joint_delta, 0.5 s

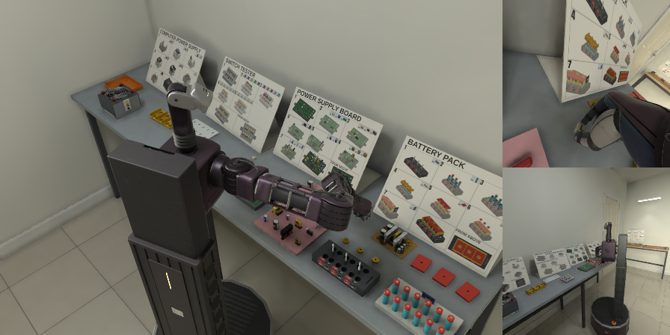R joints 84 99 -110 122 35 -73 123, 335 -489 37, 19 2 -98, 18 -98 2, 6, tips 12 26 104, 13 52 105, 6 37 61, -8 34 53, -18 33 48. Torso joints 591. Base. Camera -821 -716 1210, 67 38 -64, 45 -89 -6

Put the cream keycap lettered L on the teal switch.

R513456629609592460201497t500502499i501497499m500500500r500500500l500500500 B500500500
